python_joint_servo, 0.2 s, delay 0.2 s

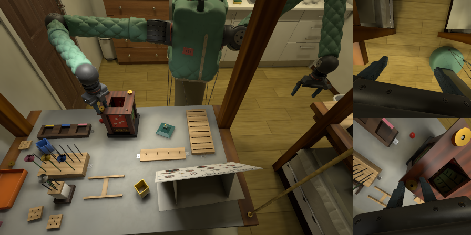R joints 123 80 -120 126 -84 89 161, 569 -447 238, 0 0 -100, -89 45 0, 36. L joints 33 136 -63 135 107 -51 3, 289 658 205, 0 0 -100, 0 -100 0, 110. Torso joints 652. Base. Camera 1149 -37 937, -63 -3 -78, -10 99 3
right.servo_j([2.150, 1.404, -2.096, 2.204, -1.470, 1.550, 2.812])
right.gripper.move(0.036)
left.servo_j([0.574, 2.370, -1.103, 2.357, 1.865, -0.895, 0.054])
left.gripper.move(0.110)
torso.move(0.652)
base.move(0.000, 0.000, 0.000)

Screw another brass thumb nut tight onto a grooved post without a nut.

right.servo_j([2.182, 1.399, -2.131, 2.202, -1.463, 1.547, 1.957])
left.servo_j([0.574, 2.371, -1.103, 2.357, 1.867, -0.896, 0.053])
